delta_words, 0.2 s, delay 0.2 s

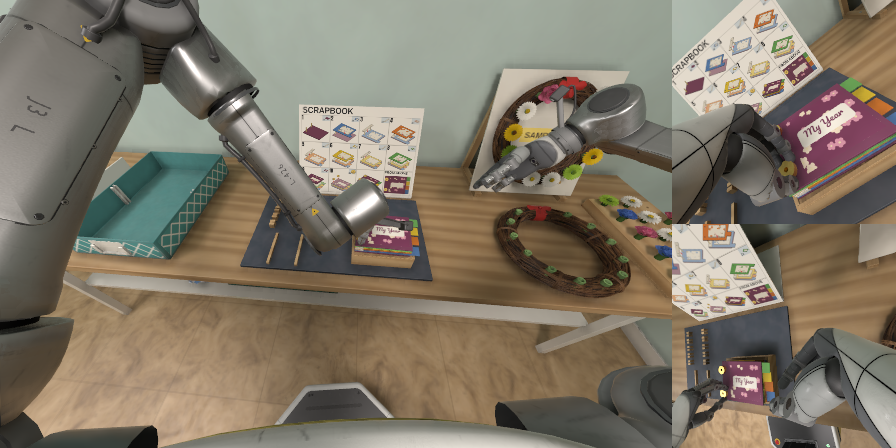R 346 333 430, -84 35 -43, 5 82 57, 5, tips 16 35 135, 17 66 135, 7 47 80, -11 44 71. L 67 469 381, -1 100 0, -10 0 -100, 16, tips 16 -33 134, 25 -65 135, 6 -66 136, -11 -44 68. Base. Head -3 48. Camera 569, 0 75 67, 100 0 0

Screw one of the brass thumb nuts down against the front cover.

R right 0 open 1t500500500i500500500m500500500r500500500 L right 1 down 1 near 1 cw 51 close 15t502478493i498508497m500511495r500499495 B500500500
